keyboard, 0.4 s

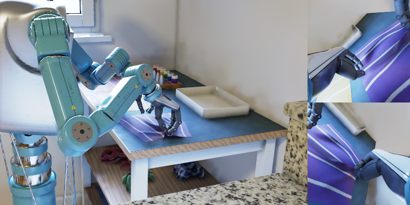R 53 484 1210, 0 100 0, 93 0 36, 0, tips 18 44 122, 22 57 124, 4 56 124. L -20 479 1393, 0 100 0, -93 0 -37, 10, tips 15 -35 124, 21 -59 125, 4 -59 125. Base. Camera 508, 1 31 95, 100 -2 0

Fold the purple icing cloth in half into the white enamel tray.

R> r5 index 0 -1 0 L> d1 r2 s2 z15 thumb 0 5 0 index 0 -6 0 middle 0 -6 0
